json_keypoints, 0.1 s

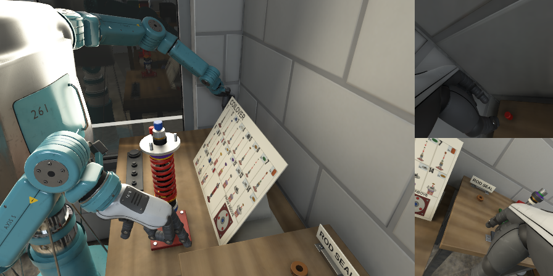R 439 -220 920, 0 14 -99, 100 -4 0, 72, tips 15 -12 123, 16 105 124, 6 44 74. L 535 609 788, 10 -6 -99, -47 -88 1, 16, tips 15 -25 124, 15 -69 126, 6 -44 74. Base. Camera 573 -535 1329, -10 85 -51, 99 12 0
{"right": {"points": [438.9, -236.6, 1039.0, 393.4, -218.1, 920.2, 485.3, -222.2, 920.0], "thumb": [15.1, -12.3, 123.0], "index": [15.6, 105.5, 123.8], "middle": [6.1, 44.0, 74.0]}, "left": {"points": [523.3, 615.4, 907.6, 526.5, 592.5, 788.4, 543.5, 624.6, 788.2], "thumb": [15.2, -25.2, 124.1], "index": [14.8, -69.3, 126.0], "middle": [6.4, -43.7, 74.2]}, "base": [0.0, 0.0, 0.000]}

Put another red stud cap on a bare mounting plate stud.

{"right": {"points": [438.7, -236.7, 1039.0, 393.4, -218.3, 920.2, 484.9, -222.3, 920.0], "thumb": [15.0, -12.0, 123.1], "index": [15.8, 105.6, 124.2], "middle": [6.1, 44.0, 73.8]}, "left": {"points": [523.1, 620.1, 901.6, 526.5, 597.5, 782.4, 543.5, 629.7, 782.3], "thumb": [15.4, -25.3, 124.1], "index": [14.7, -69.0, 125.9], "middle": [6.3, -43.7, 74.8]}, "base": [-0.1, 0.0, 0.000]}
